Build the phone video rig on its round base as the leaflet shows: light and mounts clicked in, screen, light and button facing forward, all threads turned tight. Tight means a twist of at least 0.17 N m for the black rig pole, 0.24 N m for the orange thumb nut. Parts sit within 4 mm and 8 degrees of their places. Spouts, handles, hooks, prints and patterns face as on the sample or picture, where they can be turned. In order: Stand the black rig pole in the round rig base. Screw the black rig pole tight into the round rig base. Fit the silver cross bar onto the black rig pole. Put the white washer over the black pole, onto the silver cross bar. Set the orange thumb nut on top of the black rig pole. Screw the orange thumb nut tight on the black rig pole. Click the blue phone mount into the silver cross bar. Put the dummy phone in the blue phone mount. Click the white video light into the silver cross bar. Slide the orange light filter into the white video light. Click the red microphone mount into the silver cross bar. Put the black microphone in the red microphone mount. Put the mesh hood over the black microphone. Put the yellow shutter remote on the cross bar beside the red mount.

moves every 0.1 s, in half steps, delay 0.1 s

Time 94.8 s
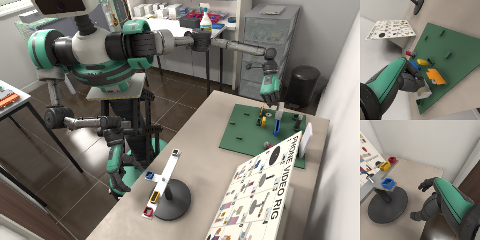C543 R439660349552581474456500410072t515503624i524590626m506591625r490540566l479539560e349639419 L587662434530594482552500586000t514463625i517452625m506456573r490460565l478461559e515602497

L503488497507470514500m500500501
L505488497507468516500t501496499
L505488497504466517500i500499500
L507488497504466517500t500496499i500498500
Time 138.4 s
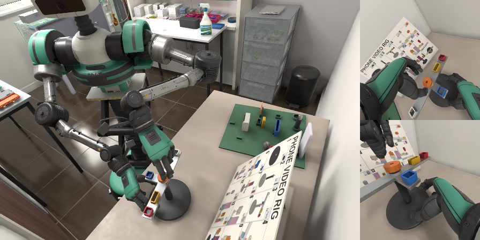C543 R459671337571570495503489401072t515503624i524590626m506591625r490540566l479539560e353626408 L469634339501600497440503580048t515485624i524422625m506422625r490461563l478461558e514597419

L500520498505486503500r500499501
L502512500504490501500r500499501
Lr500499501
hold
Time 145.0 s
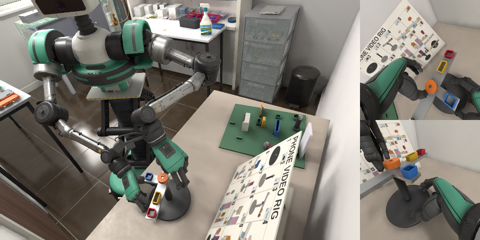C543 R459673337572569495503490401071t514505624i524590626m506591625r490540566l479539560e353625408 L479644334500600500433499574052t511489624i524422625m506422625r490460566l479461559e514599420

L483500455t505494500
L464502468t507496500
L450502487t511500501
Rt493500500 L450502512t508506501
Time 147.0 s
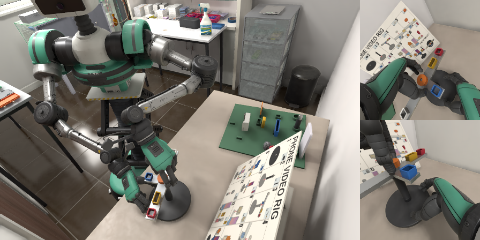C543 R459673337572569495503490400072t515504624i524590626m506591625r490540566l479539560e353625408 L469644338500600500433500574049t515485625i524422625m506422625r490460566l479461559e512601418

L500500498
Rt493498499
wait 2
L500498498
L503498497
L506498493
L512500492
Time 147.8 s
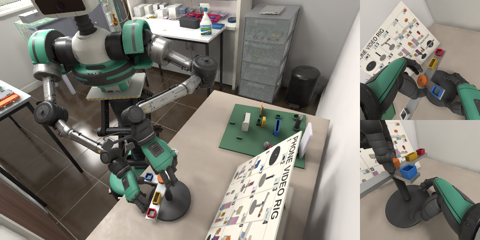C543 R459673337572569495503490401072t515504624i524590626m506591625r490540566l479539560e353625408 L470644337500600500433500574049t515485625i524422625m506422625r490460566l479461559e512601418

L523500497
L536500502
L542500495
L539502482t499496499
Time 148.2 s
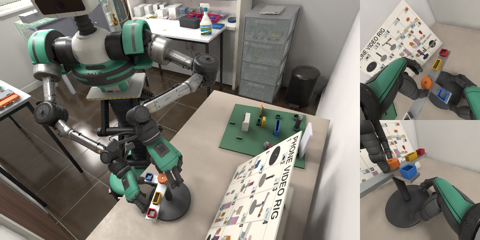C543 R459673337572569495503490401071t515504624i524590626m506591625r490540566l479539560e353625408 L475644337500600500433500574053t515490625i524422625m506422625r490460566l479461559e514600421

L526502467t500494499
Rt492497499 L509502457t502492499
L487500456t504493500
L473498464t507495500
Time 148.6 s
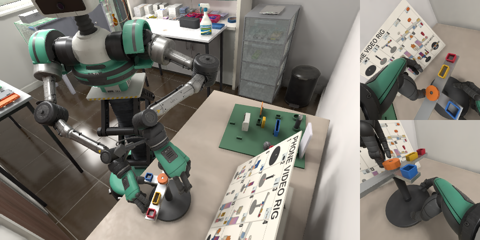C543 R459673337572569495503490401071t515504624i524590626m506591625r490540566l479539560e353625408 L479644330500600500433500574045t510481623i524422625m506422625r490460566l479461559e512601418

L475496472t508500501
L486496479t507505501
L482496490t504505501e489496485
L467498499t499504500
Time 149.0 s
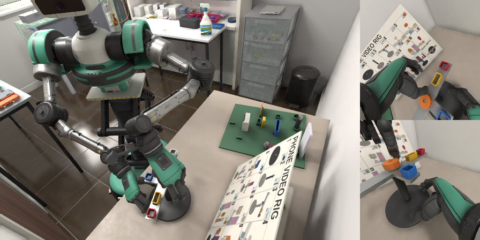C543 R459673337572569495503490401072t515504624i524590626m506591625r490540566l479539560e353625408 L474643325500600500433500574046t518482624i524422625m506422625r490460566l479461559e508601413

R498508500 L460500514t497503500
L464500525
L476500536
L489500541
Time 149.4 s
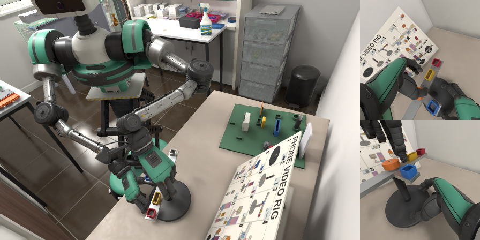C543 R459673337572569495503490401072t515504624i524590626m506591625r490540566l479539560e353625408 L467643330500600500433500574048t516485624i524422625m506422625r490460566l479461559e508602413

L505502544
Rt493497500 L514502540
L513504523
L505508507
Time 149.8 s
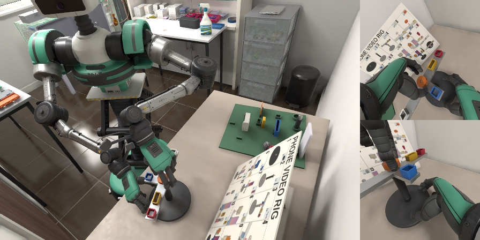C543 R459673337572569495503490401072t515504625i524590626m506591625r490540566l479539560e353625408 L469643338500600500433500574048t515485624i524422625m506422625r490460566l479461559e512601418

L500506500
hold
Rt493497499
hold
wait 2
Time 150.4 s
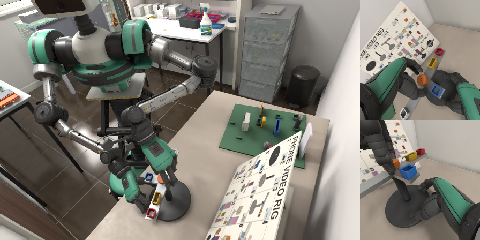C543 R459673337572569495503490401072t515504625i524590626m506591625r490540566l479539560e353625408 L469644338500600500433500574048t515485624i524422625m506422625r490460566l479461559e512601418

L497500485
Rt493496499 L492500472
L490502463
L490502463
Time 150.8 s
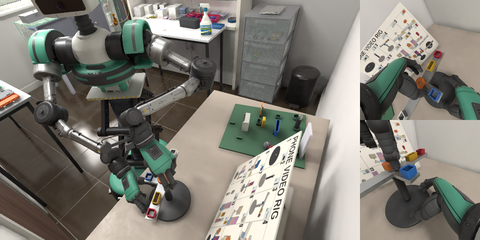C543 R459673336572569495503490401072t515504625i524590626m506591625r490540566l479539560e353625408 L468644333500600500433500574048t515485624i524422625m506422625r490460566l479461559e509602415

Rt494496498 L488504469
L487504477
L486502487
Rt493497499 L489500496
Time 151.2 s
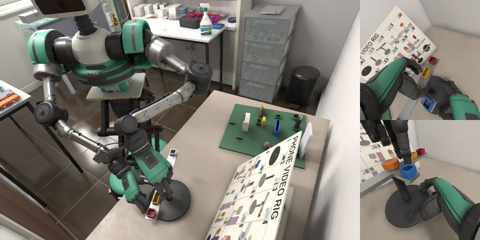C543 R459673336572569495503490401073t516503624i524590626m506591625r490540566l479539560e353625408 L465645328500600500433500574048t515485624i524422625m506422625r490460566l479461559e505603411

L489500502
Rt493498500 L493500503
L503498503
Rt493499500 L514494503e512488509
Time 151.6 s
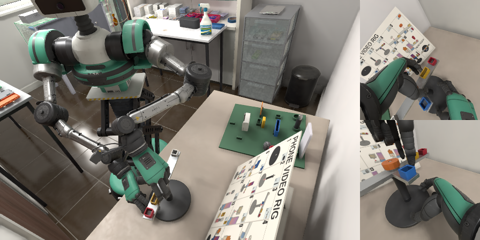C543 R459673336572569495503490401072t516503624i524590626m506591625r490540566l479539560e353625408 L464645329500600500433500574048t515485624i524422625m506422625r490460566l479461559e505604411

L520496512
L518498522
L514502530
Rt493499499 L512500531
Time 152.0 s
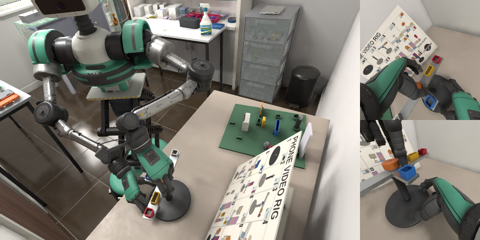C543 R459673337572569495503490401072t516504624i524590626m506591625r490540566l479539560e353625408 L467644332500600500433500574048t515485624i524422625m506422625r490460566l479461559e509602414

L510500529
L509500524
L505500515
hold
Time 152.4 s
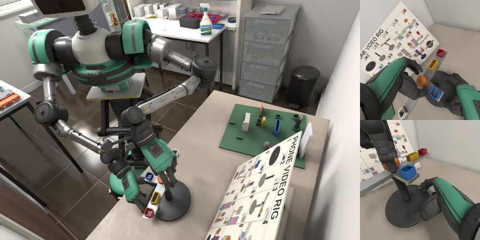C543 R459673337572569495503490401072t516504624i524590626m506591625r490540566l479539560e353625408 L469644338500600500433500574048t515485624i524422625m506422625r490460566l479461559e512601418

hold
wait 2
Lt500495500i500505500m500504500
hold
Li500505500m500504500
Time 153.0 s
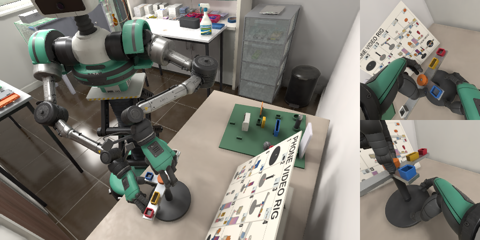C543 R459673337572569495503490401072t516504624i524590626m506591625r490540566l479539560e353625408 L469644338500600500433500574044t515483624i524424625m506424625r490460566l479461559e512601418

Lt500496500i500505500m500504500
Li500505500m500504500
Rt493499500 Lt499497500i500505500m500504500
Lt499497500i500505500m500504500
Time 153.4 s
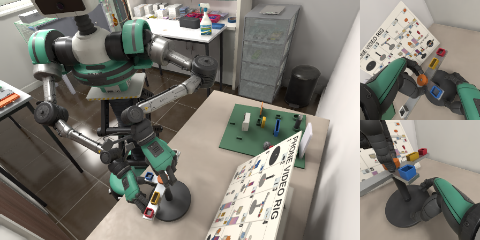C543 R459673337572569495503490401072t516504624i524590626m506591625r490540566l479539560e353625408 L469644338500600500433500574034t516478624i524431625m506429625r490460566l479461559e512601418

Lt500496500i501500500m500504500
L502500500t500501500i500499500m500504500
Lm500501500
Lt501485497i499509498m500506498r500500499l500500499
Rt493498499 Lt502471492i498516496m499512496r500500497l500500497
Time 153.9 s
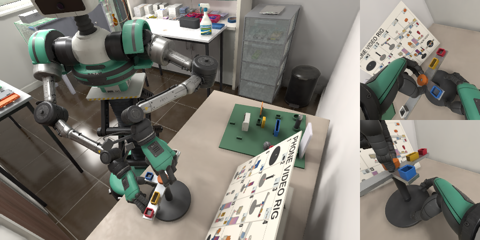C543 R459673337572569495503490401072t516504625i524590626m506591625r490540566l479539560e353625408 L469644338500600500433500574032t515478624i524431626m506432625r490460566l479461559e512601418

Lt502474492i498514496l501500497
Lt503472490i498515496m499512495r500500497
L500502498t503471490m500512495r500500497l501499498
Li498516495m500513494r500500497l500500498
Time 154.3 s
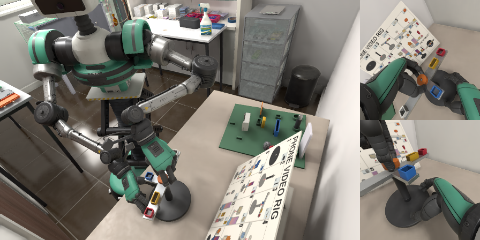C543 R459673337572569495503490401072t516504624i524590626m506591625r490540566l479539560e353625408 L469644338500600500433500574027t515475624i524433625m506434625r490460563l479461556e512601418

Lt503470489r500500497l500500498
Lt504466487i497518494m500515494r500500497l500500498
L500502498500514500500t504465486l500499498
L500502498500536500500t505462483i496520492m499517492r500499498l500499498
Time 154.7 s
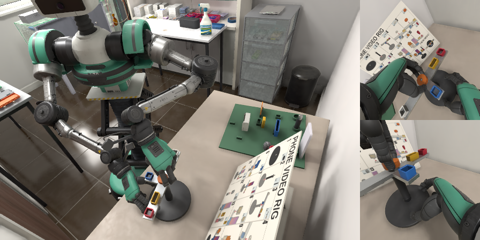C543 R459673337572569495503490401072t516504624i524590626m506591625r490540566l479539560e353625408 L469644338500600500433500575026t515475624i525433625m506434625r490460559l479460553e512601419

L502502498500554500500t505461483
Rt492497500 L502502500500562500500r500499498l500499499
L502502500500564500500i498521493r499499499l500499499
Rt492497499 L502502498500564500500
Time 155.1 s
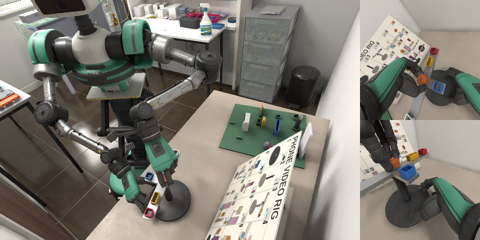C543 R459673337572569495503490401072t516504625i524590626m506591625r490540566l479539560e353625408 L469644338500600500465500594026t516474624i523433625m505434624r490459557l478459552e518598426

L500502498500562502500
L500502498500562502500t502462483r500498499
L500500498500548500500
L500500498500526500500
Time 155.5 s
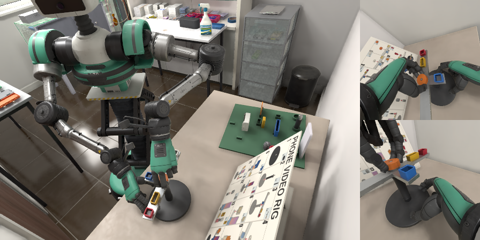C543 R459673337572569495503490401072t516504624i524590626m506591625r490540566l479539560e353625408 L469644338499600501508499600026t516474624i524433625m505434624r490458556l478459551e521595432

Rt492496499
hold
hold
L500502500500526500500
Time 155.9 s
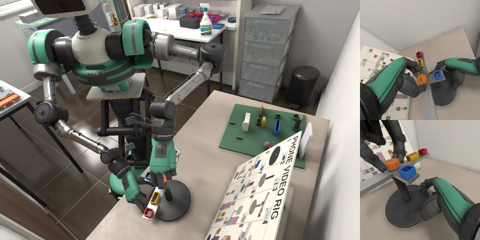C543 R459673337572569495503490401072t516504624i524590626m506591625r490540566l479539560e353625408 L469644338499600501514499599026t515474624i524433625m505434624r490457556l478459551e521595432

L500502500500552500500
L502502498500564500500
L502502498500566500500
L500502500500566500500
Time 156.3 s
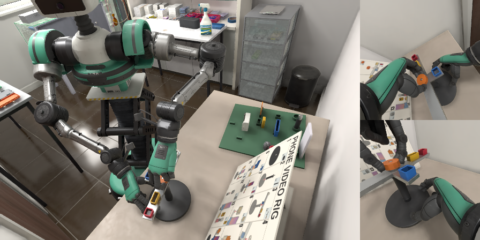C543 R459673337572569495503490401072t516504624i524590626m506591625r490540566l479539560e353625408 L469644338500600501546499589026t515474624i524433625m505434624r490457556l478459551e521595432

L500502500500562500500e490504479
L500502500500542500500
hold
hold
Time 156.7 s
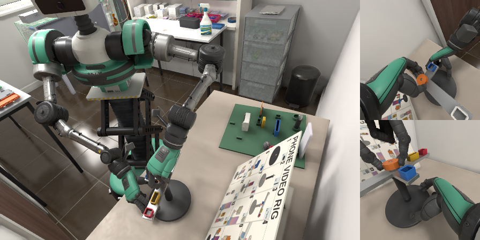C543 R459673336572569495503490401072t516503624i524590626m506591625r490540566l479539560e353625408 L469644338500600501574500567026t515474624i524433625m505434624r490457556l478459551e520596429

hold
L500502498500526500500
L500502498500552500500i496522492
L500502498500566500500
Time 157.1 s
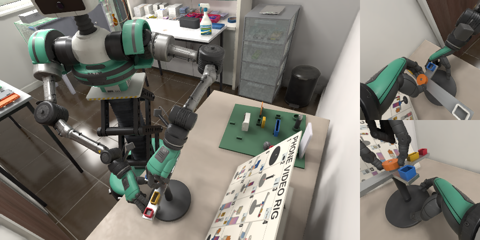C543 R459673337572569495503490401072t516503624i524590626m506591625r490540566l479539560e353625408 L469644338500600501582500558026t515474624i524433625m505434624r490457556l478459551e518597426

L500502498500566500500
L500502498500566500500
L500502498500562500500
L500502498500542498500
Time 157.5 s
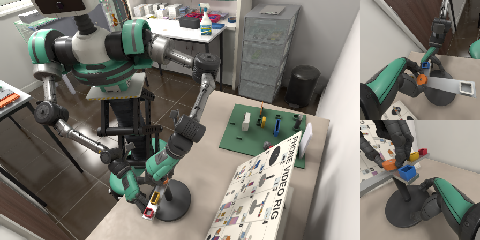C543 R459673337572569495503490401072t516503624i524590626m506591625r490540566l479539560e353625408 L469644338499600500599501516026t515474624i523433625m505434624r490457556l478459551e511600417

hold
hold
hold
R500512500 L502502498502518500500
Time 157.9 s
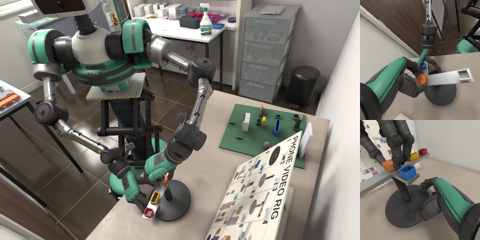C543 R459673337572569495503490401072t516503624i524590626m506591625r490540566l479539560e353625408 L469644338500600501600500503026t515474624i523433625m505434624r490457556l478459551e510600415

R498514500 L502502498500538500500
L500502498500550500500
Rt492497499 L500502498500550500500e464490459
R500512502 L500502498500550498500
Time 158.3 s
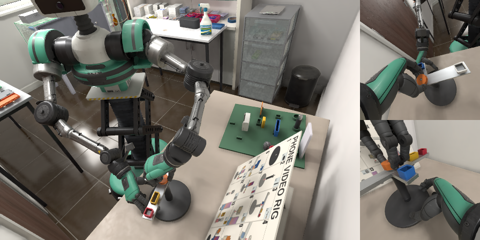C543 R458673336572569495503490400073t517503624i524590626m506591625r490540566l479539560e353625408 L469644337500600501597500477026t515474624i523433625m504434624r490457556l478459551e503600408

Rt491497499 L500500500500548498500t502463483m501517493
L500500500500532500500
hold
hold
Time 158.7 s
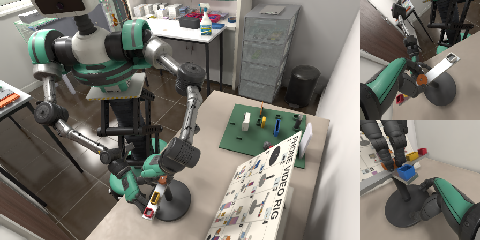C543 R458674336572569496503491400072t517503624i524590626m506591625r490540566l479539560e353625408 L469644337500600501588500452026t513474624i523433625m505433625r490457556l478459551e498599403

Rt490497499
Lt503471490i498517495m500513495
Lt501490498i499506499m500505499
Lt500501500i500499500m500499500
L502500498t500501500i500499500m500499500
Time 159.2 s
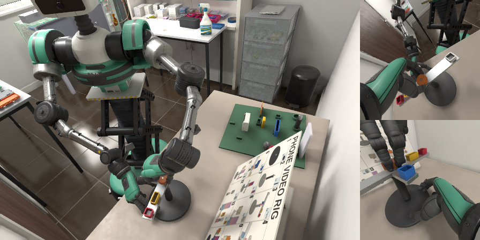C543 R459673337572569495503491400072t517504624i524590626m506591625r490540566l479539560e353625408 L469644338500600501588500452029t513476624i523432626m506432625r490457556l478459551e498599403

Lt500501500i500498500m500498500
Rt489497499 Lt500501500i500498500m500498500
L500498498t501506500i499495500m500495500r500501501l500501501
L502492498t501507500i500491500m500491500r500501502l501502503
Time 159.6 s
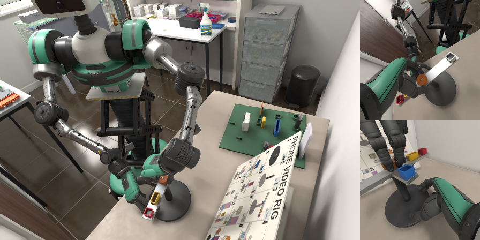C543 R459673337572569496503491400072t517504624i524590626m506591625r490540566l479539560e353625408 L469644337500600500588500452035t513478624i523429626m505429625r490457556l478459551e498599403

L502484498500494500500t502505500i500493500m501493500r500502506l501502505
L502488498500462500500i501498500m501498500r500501504
Rt489496499 L502496498500426500500
L504500501502404500500r500500502l500500502
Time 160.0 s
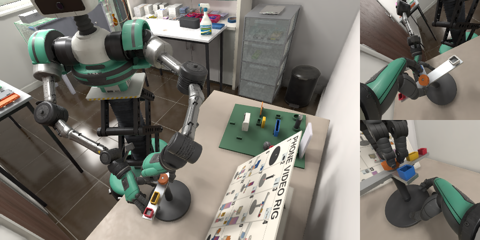C543 R459673336572569496503491400072t517503625i524590626m506591625r490540566l479539560e353625408 L469642337501600500597500475045t514483624i524423626m506423625r490459561l479461556e504599408

L502500500500398500500e572494583
L500500500500398502500r500500502l500500502
Rt489496498 L500500502500400502500r500500502l500500502
L500500500500400502500r500500502
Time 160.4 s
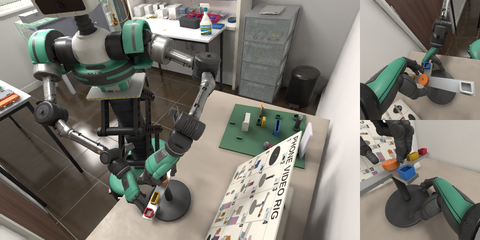C543 R459673337572569496503491400072t517504625i524590626m506591625r490540566l479539560e353625408 L469642338500600501590499544045t515483624i524424626m506424625r490459564l478461558e517597424

L500500500500400500500r500500502
L500500500498400500500
L498500500498400502500r500501501
Rt489497499 L498502500500402502500
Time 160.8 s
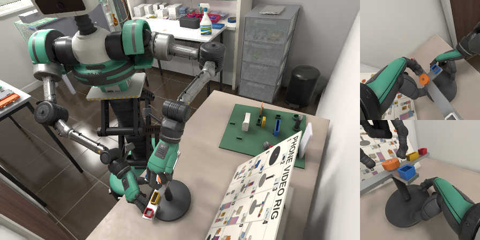C543 R459673337572569496503491400072t516503624i524590626m506591625r490540566l479539560e353625408 L469642338500600501541499591045t515483624i524424626m506424625r490459566l478461559e521594433

L500504498500406502500
L501510496500438500500
L500518498500474500500
L502516500
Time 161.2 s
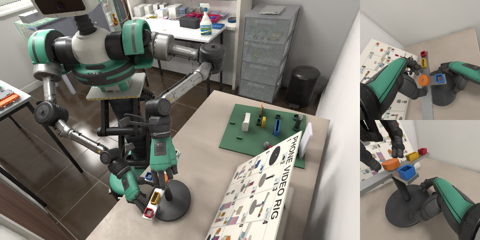C543 R459673337572569496503491400072t516503624i524590626m506591625r490540566l479539560e353625408 L469643338499600500497500600045t515483624i524424626m506424625r490460566l478461559e520595431

L502508500
Rt488497499
hold
Rt488497498 Lt500497500i500504500m500503500
Rt488497498 L500498498t500495500i500506500m500505500
L500496498i500506500m500505500
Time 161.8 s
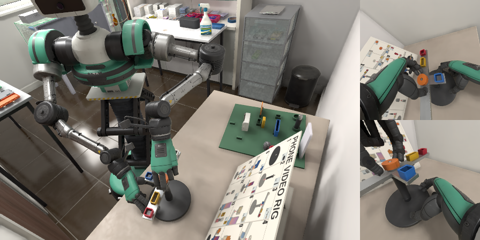C543 R459673337572569496503491400072t516504624i524590626m506591625r490540566l479539560e353625408 L469644338499600500497500600042t515482624i524426626m506425625r490460566l478461559e520595431

Lt500496500i500506500m500505500
L500502498t500496500i500506500m500505500
Rt488498499 Li500504500m500505500
Lt500501500i500501499m500505500
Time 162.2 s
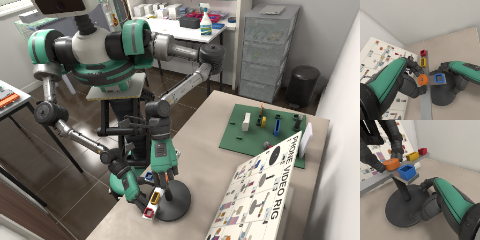C543 R459673337572569496503491400072t516504624i524590626m506591625r490540566l479539560e353625408 L469644338499600500497500600031t515477624i524432626m506432625r490460566l478461559e520595431

Lm500505500
L500502500500502500500t501491498i499507498m500503498
L500502500500518500500t502475493i498515496m499510495r500499498l501500498
L500500500500536500500t504462486i497522494m499517492r500500497
L502500500500546500500t505460483i497523492m499519491r500500497l501499497
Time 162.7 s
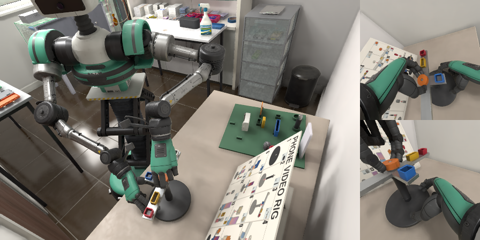C543 R459673337572569496503491400072t516504624i524590626m506591625r490540566l479539560e353625408 L469644338499600500505500600027t515476624i524433625m506435625r490460565l479461558e521595432

L502500500500546500500i496523492r500500497
L502500500500546500500m499519491r500500497l500500498e503492505
L500500500500544500500r500500497l500500498
L502500498500528500500i496524491r500500497l500500498
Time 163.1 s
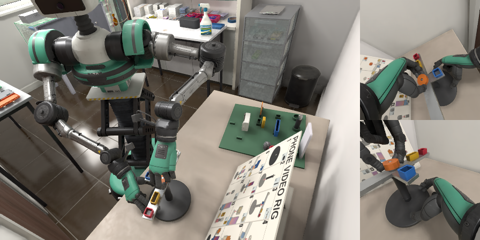C543 R459673337572569496503491400072t516504624i524590626m506591625r490540566l479539560e353625408 L469644338499600500537500593026t515474624i524433626m505435625r490460561l479460555e521594433

hold
L502500500500502500500m501518492r500499497l500499498
hold
Lt503462484l500499498
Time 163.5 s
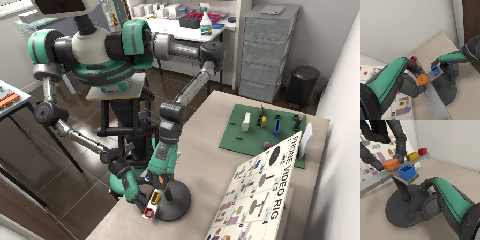C543 R459673337572569496503491400072t516504624i524590626m506591625r490540566l479539560e353625408 L469644338499600500545500589026t516474624i523433626m505435625r490459558l479460553e521594433

L502500500502504500500r499499499
L502500500502526500500
L502502500500550500500
L502502500500564500500t502462484r500498499l500499499
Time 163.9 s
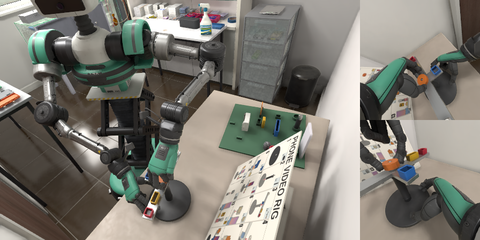C543 R459673337572569496503491400072t516504624i524590626m506591625r490540566l479539560e353625408 L469644338499600501555500584026t515474624i523433626m505435625r490458557l478459551e521594431

L502502500500566498500
L502502500500566498500
L502500500500562500500
L504500501502542500500e484504472
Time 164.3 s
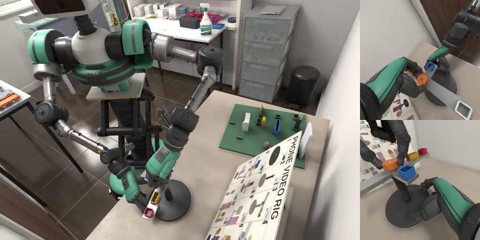C543 R459673337572569496503491400072t516504624i524590626m506591625r490540566l479539560e353625408 L469644338500600500586500551026t514474624i523433626m505435625r490457556l478458550e517598425

L504500499502518500500
hold
hold
L504502501500526498500
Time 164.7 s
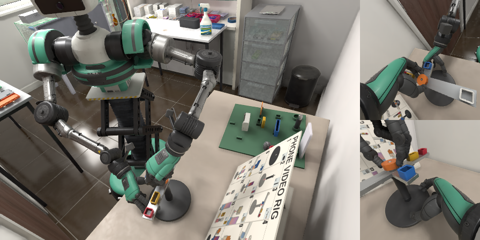C543 R459673337572569496503491400072t516504624i524590626m506591625r490540566l479539560e353625408 L469644338499600501592500539026t514474624i523433626m505435625r490457556l478458550e516598423

L504502499500552498500
L504502499500566500500
L504502499500566500500
L504502499500566498500
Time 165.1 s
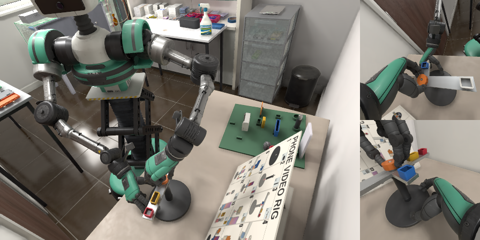C543 R459673337572569495503491400072t516504624i524590626m506591625r490540566l479539560e353625408 L469644338499600501600501506026t514474624i523433626m505435625r490457556l478458550e509600414

L504500499500562498500
L504500499500542498500
hold
hold
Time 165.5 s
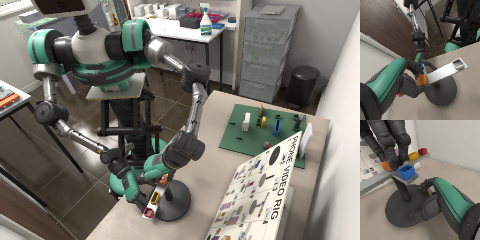C543 R459673337572569496503491400072t516504624i524590626m506591625r490540566l479539560e353625408 L469644337500600500596501471026t514474624i523433626m505435625r490457556l478458550e503600408

hold
Rt487497498 L504500499500522498500
L502500498500542498500
L502500498502536498500
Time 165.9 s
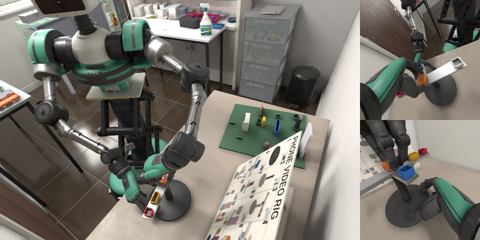C543 R459673337572569495503491400072t516504624i524590626m506591625r490540566l479539560e353625408 L469644337500600500593500462026t514474624i523433626m505435625r490457556l478458550e499600404

hold
Rt487498499 Lt501462484i498525490
hold
Lt500471489i498519493m500514494
